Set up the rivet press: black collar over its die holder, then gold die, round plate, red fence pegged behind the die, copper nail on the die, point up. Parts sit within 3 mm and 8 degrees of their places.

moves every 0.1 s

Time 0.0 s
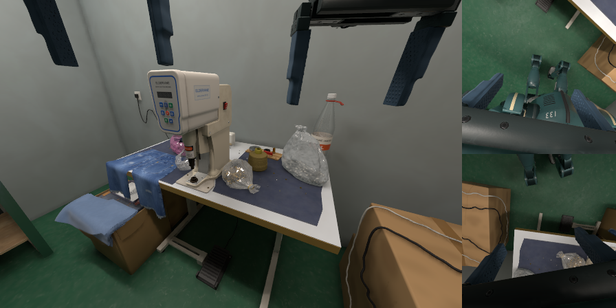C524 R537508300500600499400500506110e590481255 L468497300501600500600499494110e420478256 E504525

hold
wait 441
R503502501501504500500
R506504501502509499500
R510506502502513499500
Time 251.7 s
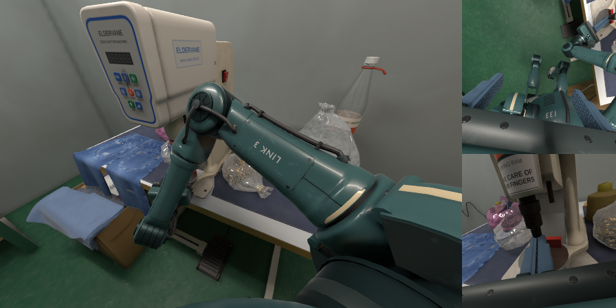C535 R458584354509501600600500491001e491523319 L426488270501600500585499552110e412470206 E468535

hold
hold
hold
hold
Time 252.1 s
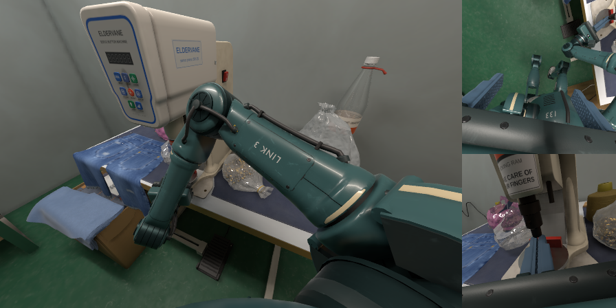C535 R458584354509501600600500491001e491523319 L426488270501600500585499552110e412470206 E468535

hold
hold
hold
hold
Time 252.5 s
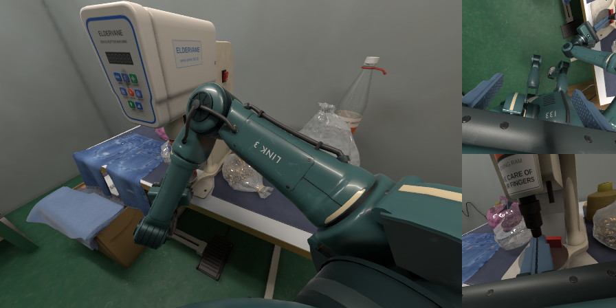C535 R458584354509501600600500491001e491523319 L426488270501600500585499552110e412470206 E468535

hold
hold
hold
hold
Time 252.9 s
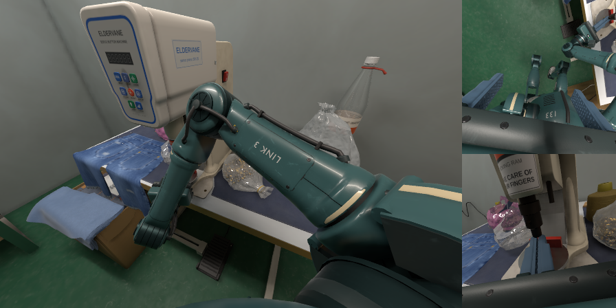C535 R458584354509501600600500491001e491523319 L426488270501600500585499552110e412470206 E468535

hold
hold
hold
hold
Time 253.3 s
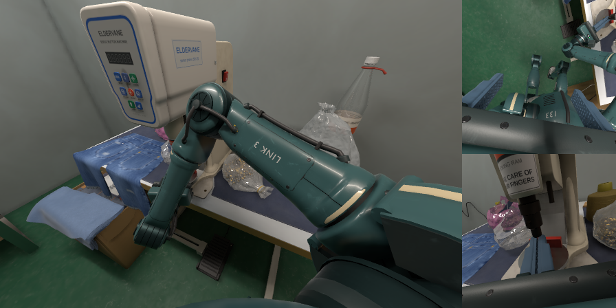C535 R458584354509501600600500491001e491523319 L426488270501600500585499552110e412470206 E468535

hold
hold
hold
hold
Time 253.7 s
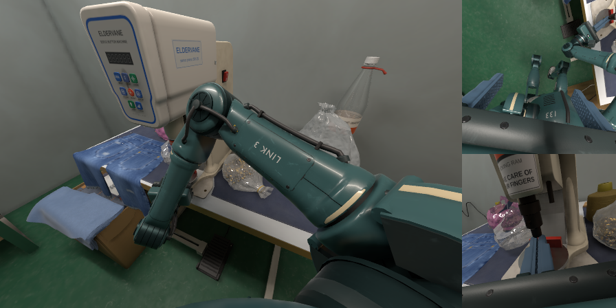C535 R458584354509501600600500491001e491523319 L426488270501600500585499552110e412470206 E468535

hold
hold
hold
hold
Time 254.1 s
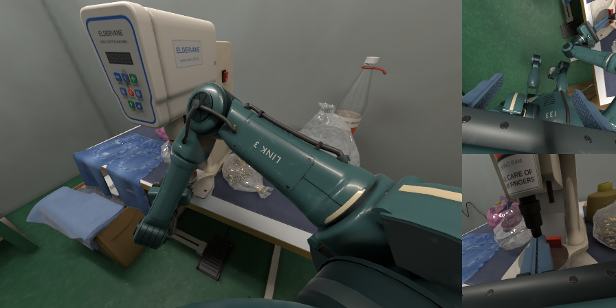C535 R458584354509501600600500491001e491523319 L426488270501600500585499552110e412470206 E468535

hold
hold
hold
hold
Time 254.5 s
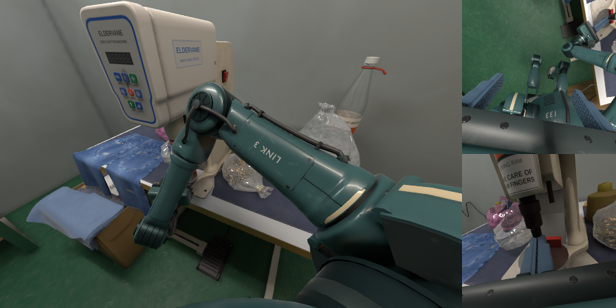C535 R458584354509501600600500491001e491523319 L426488270501600500585499552110e412470206 E468535

hold
hold
hold
hold
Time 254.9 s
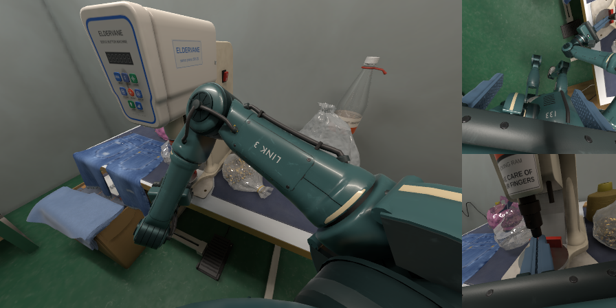C535 R458584354509501600600500491001e491523319 L426488270501600500585499552110e412470206 E468535

hold
hold
R500501501
R501501502
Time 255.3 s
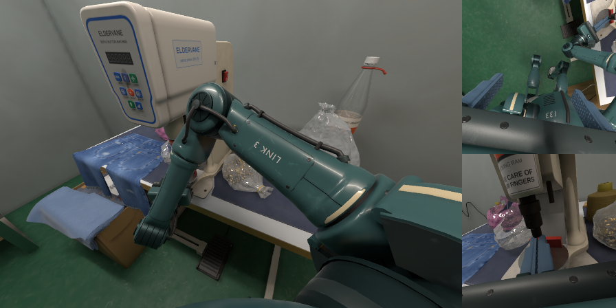C535 R458584354509500600600500491001e491523319 L426488270501600500585499552110e412470206 E468535

R501502501
hold
hold
R500501500
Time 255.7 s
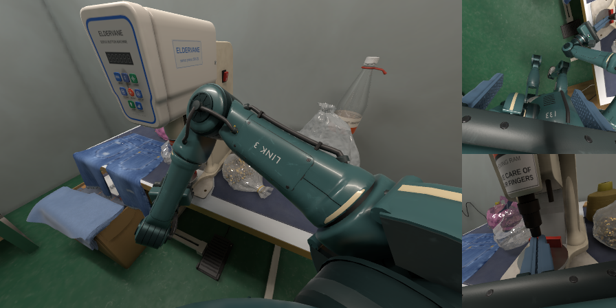C535 R458585355509500600600500491001e491523319 L426488270501600500585499552110e412470206 E468535

hold
hold
hold
hold
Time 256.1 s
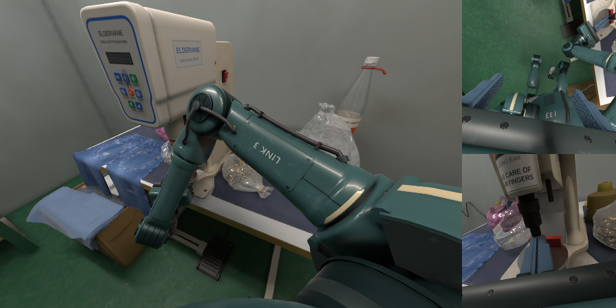C535 R458585355509500600600500491001e491523319 L426488270501600500585499552110e412470206 E468535

hold
hold
hold
hold
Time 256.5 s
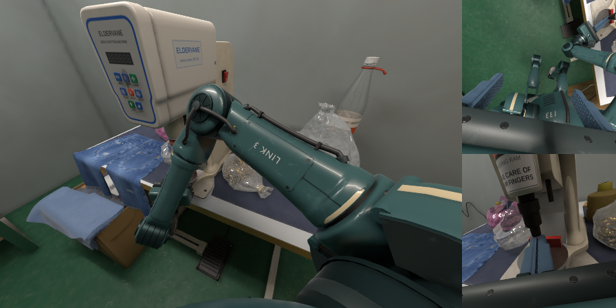C535 R458585355509500600600500491001e491523319 L426488270501600500585499552110e412470206 E468535

hold
hold
hold
hold
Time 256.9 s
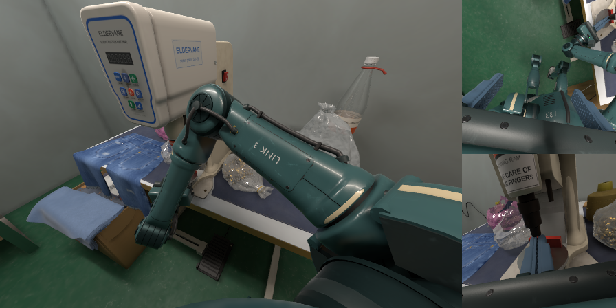C535 R458585355509500600600500491001e491523319 L426488270501600500585499552110e412470206 E468535

hold
hold
R500500500499500500529
hold
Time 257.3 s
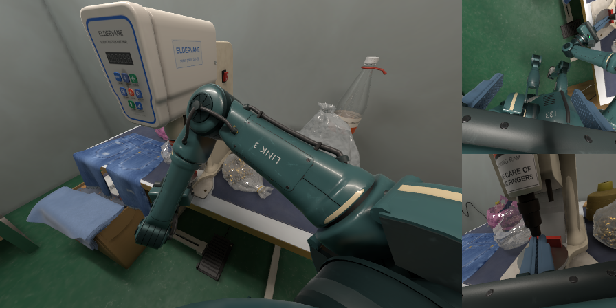C535 R458585355509501600600500491006e491523320 L426488270501600500585499552110e412470206 E468535

hold
R500500500
hold
hold
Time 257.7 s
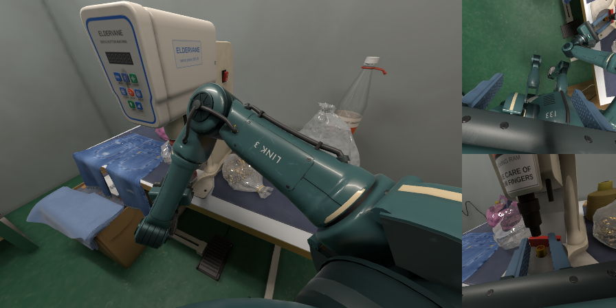C535 R458585355509501600600500491029e491523320 L426488270501600500585499552110e412470206 E468535

hold
hold
hold
hold
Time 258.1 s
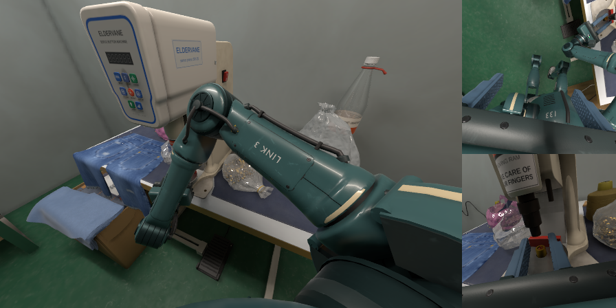C535 R458585355509501600600500491029e491523320 L426488270501600500585499552110e412470206 E468535

hold
hold
hold
hold
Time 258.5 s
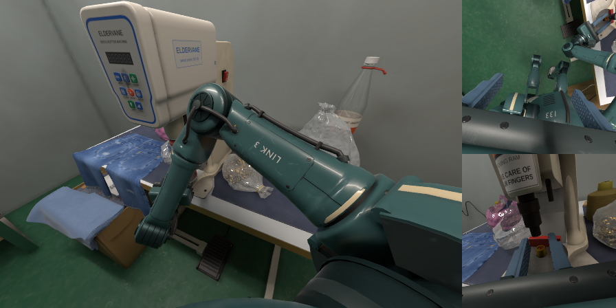C535 R458585355509501600600500491029e491523320 L426488270501600500585499552110e412470206 E468535

hold
hold
hold
hold
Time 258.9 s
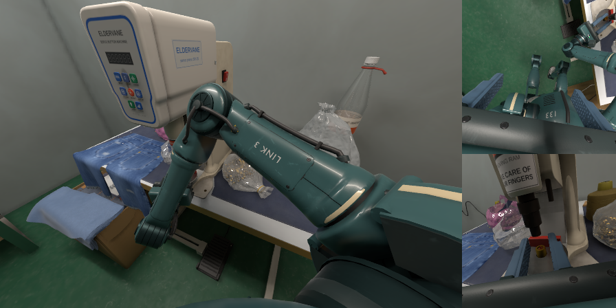C535 R458585355509501600600500491029e491523320 L426488270501600500585499552110e412470206 E468535

hold
hold
hold
hold
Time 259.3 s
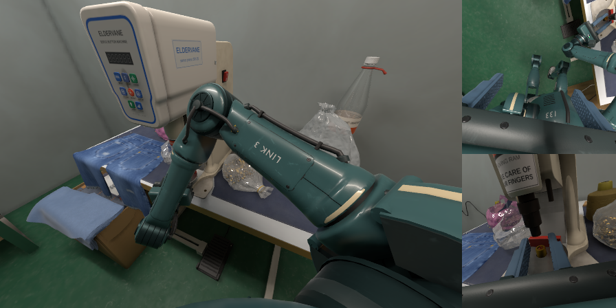C535 R458585355509501600600500491029e491523320 L426488270501600500585499552110e412470206 E468535

hold
hold
hold
hold
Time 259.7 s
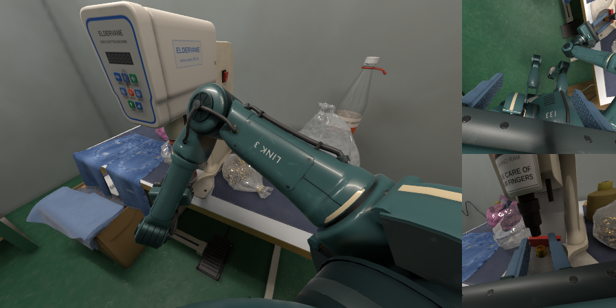C535 R458585355509501600600500491029e491523320 L426488270501600500585499552110e412470206 E468535

hold
hold
hold
hold
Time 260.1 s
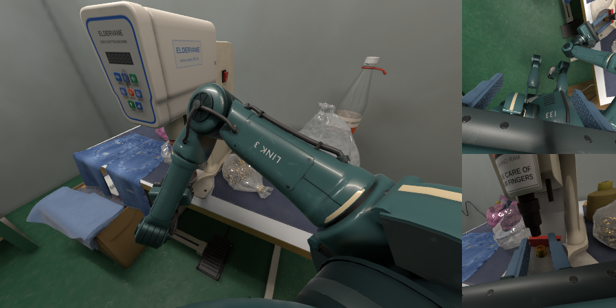C535 R458585355509501600600500491029e491523320 L426488270501600500585499552110e412470206 E468535

hold
hold
hold
hold
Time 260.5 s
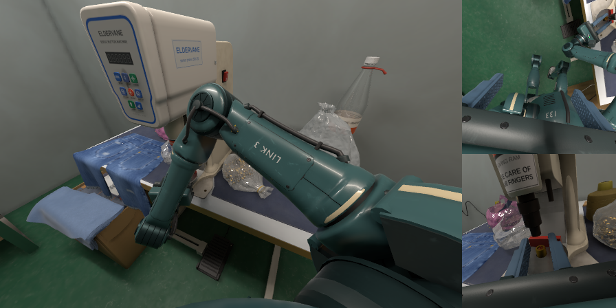C535 R458585355509501600600500491029e491523320 L426488270501600500585499552110e412470206 E468535

hold
hold
hold
hold
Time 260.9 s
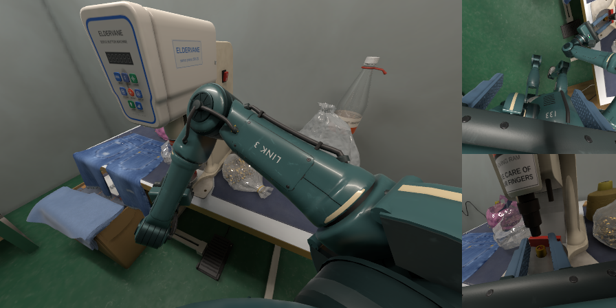C535 R458585355509501600600500491029e491523320 L426488270501600500585499552110e412470206 E468535

hold
hold
hold
hold
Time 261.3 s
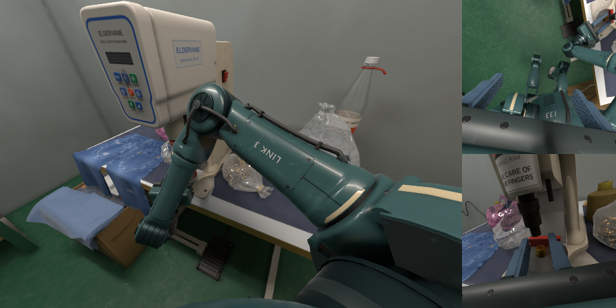C535 R458585355509501600600500491029e491523320 L426488270501600500585499552110e412470206 E468535

hold
hold
hold
hold
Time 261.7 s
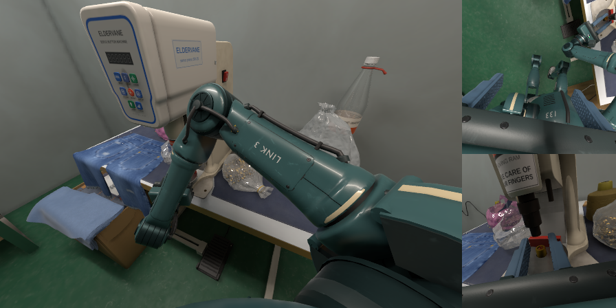C535 R458585355509501600600500491029e491523320 L426488270501600500585499552110e412470206 E468535

hold
hold
hold
hold
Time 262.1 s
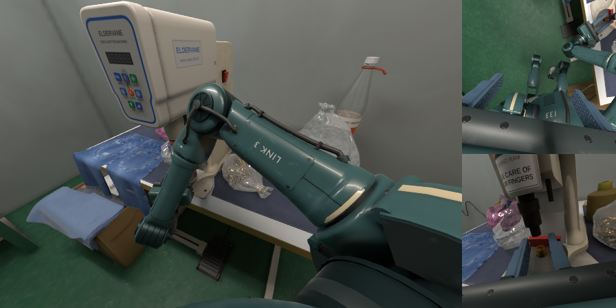C535 R458585355509501600600500491029e491523320 L426488270501600500585499552110e412470206 E468535

hold
hold
hold
hold
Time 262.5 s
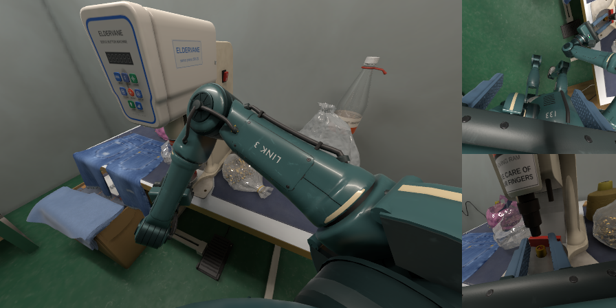C535 R458585355509501600600500491029e491523320 L426488270501600500585499552110e412470206 E468535

hold
hold
hold
hold
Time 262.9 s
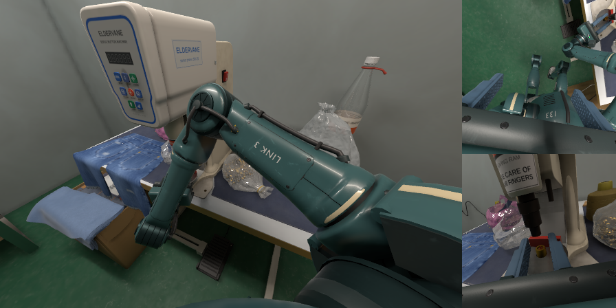C535 R458585355509501600600500491029e491523320 L426488270501600500585499552110e412470206 E468535

hold
hold
hold
hold
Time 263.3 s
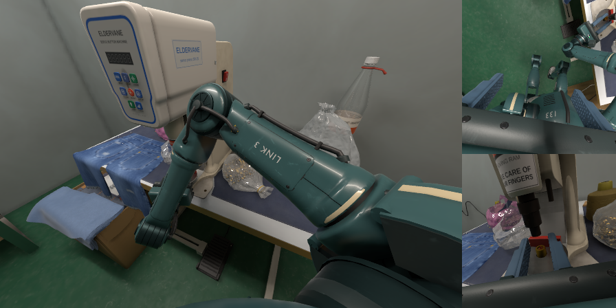C535 R458585355509501600600500491029e491523320 L426488270501600500585499552110e412470206 E468535

hold
hold
hold
hold
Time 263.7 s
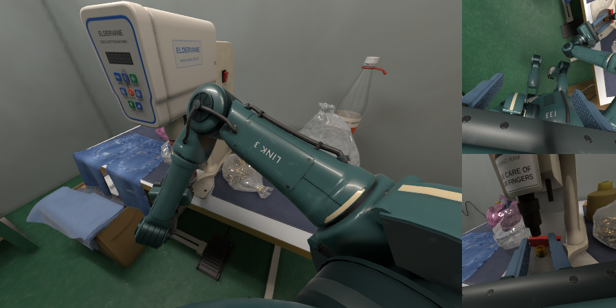C535 R458585355509501600600500491029e491523320 L426488270501600500585499552110e412470206 E468535

hold
hold
hold
hold
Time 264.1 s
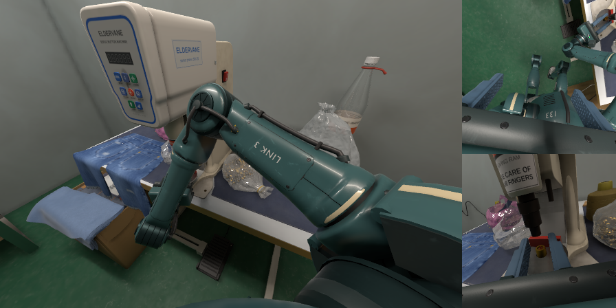C535 R458585355509501600600500491029e491523320 L426488270501600500585499552110e412470206 E468535

hold
hold
hold
hold
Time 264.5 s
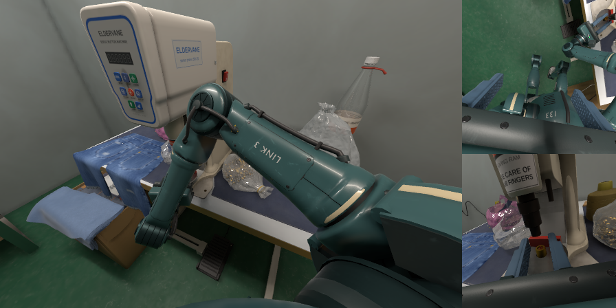C535 R458585355509501600600500491029e491523320 L426488270501600500585499552110e412470206 E468535

hold
hold
hold
hold
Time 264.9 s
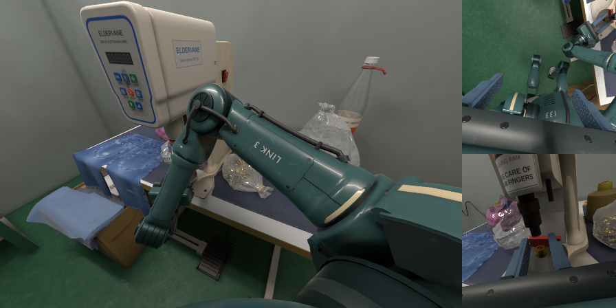C535 R458585355509501600600500491029e491523320 L426488270501600500585499552110e412470206 E468535

hold
hold
hold
hold
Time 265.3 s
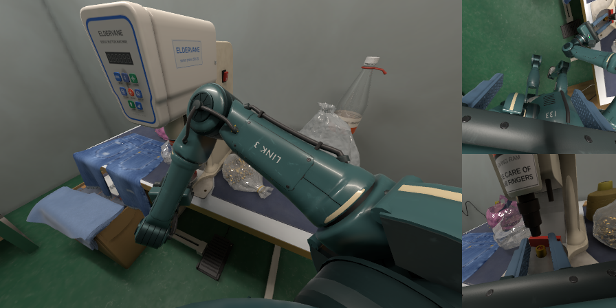C535 R458585355509501600600500491029e491523320 L426488270501600500585499552110e412470206 E468535

hold
hold
hold
hold
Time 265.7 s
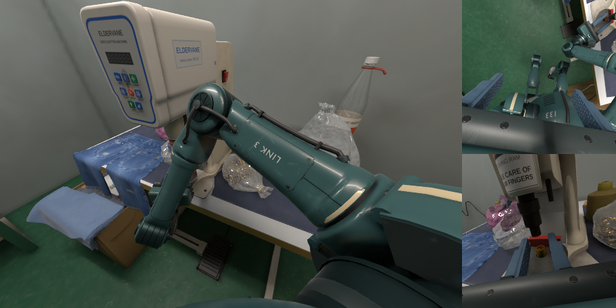C535 R458585355509501600600500491029e491523320 L426488270501600500585499552110e412470206 E468535

hold
hold
R499499489
R499498478500500500503
